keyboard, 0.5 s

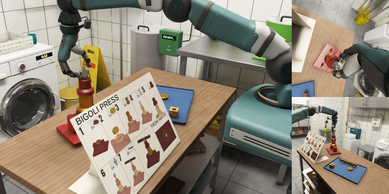R -219 353 933, 47 82 32, -73 57 -39, 39, tips 15 20 124, 22 74 126, 4 74 125. Base. Camera 617, 1 44 90, 100 -3 0

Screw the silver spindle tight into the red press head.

> d7 r1 s2 i2 q59 l2
